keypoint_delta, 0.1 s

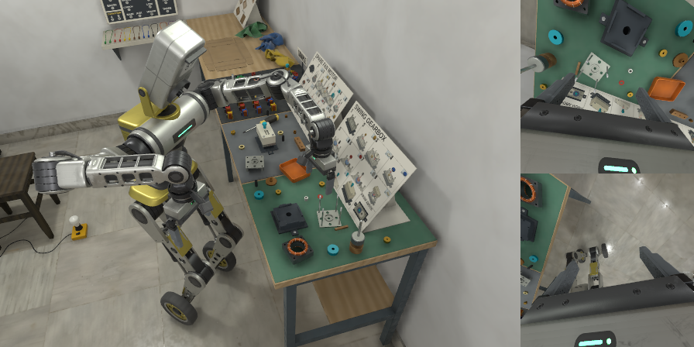R -217 762 644, 0 100 0, -50 0 -87, 110. L 154 874 924, 0 100 0, -44 0 90, 110. Base. Camera 1055, -3 67 74, 100 5 0

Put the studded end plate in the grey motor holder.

R500500500500500500500500500 L528526488475499483525499515 B500500500
